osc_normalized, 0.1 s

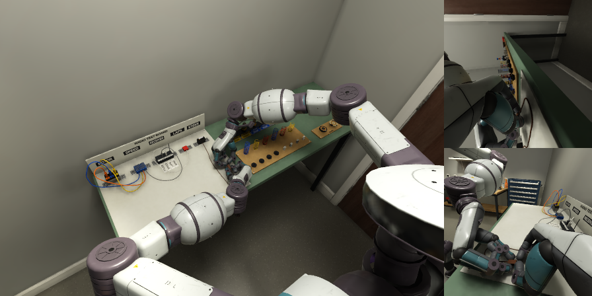R 720 -83 841, -45 4 -89, 8 100 1, 0, tips 24 44 133, 28 67 135, 9 55 84. L 690 -85 842, 87 1 -49, -4 100 -6, 0, tips 21 -46 153, 24 -73 155, 9 -54 92. Base. Camera 178 356 1769, 52 -39 -76, -55 -83 5

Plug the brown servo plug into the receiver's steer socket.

[0.000, 0.000, 0.000, 0.000, 0.000, 0.000, 1.00, 0.000, 0.000, 0.000, 0.000, 0.000, 0.000, 0.000, 0.000, 0.000, 0.000, 0.000, 0.000, 0.000, 0.000, 0.000, 1.00, 0.000, -0.007, -0.002, 0.000, 0.006, 0.000, 0.000, 0.000, -0.010, 0.000, 0.000, 0.000]
